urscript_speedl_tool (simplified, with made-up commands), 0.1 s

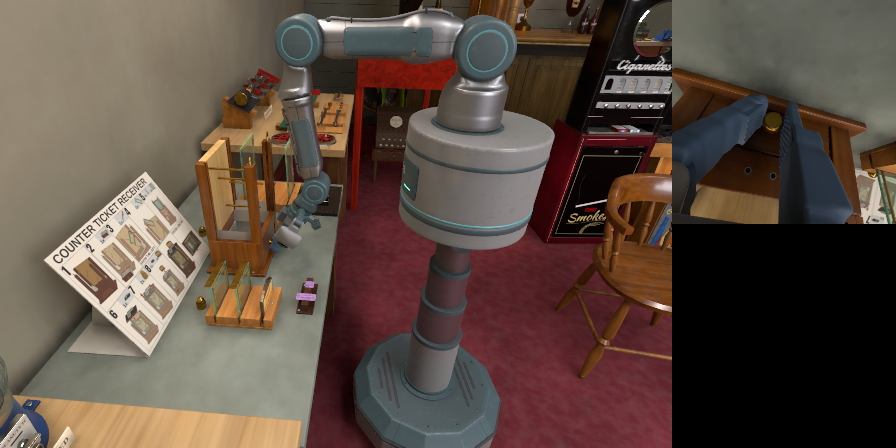R -174 711 1025, -52 85 5, -8 1 -100, 20. Base. Camera 743, 1 52 85, 100 -2 0

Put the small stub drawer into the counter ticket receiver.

speedl(in_tool([0.001, 0.000, 0.003, -0.01, 0.03, 0.00]), a=5)
rq_move(164)
set_base([0.000, 0.000, 0.00])
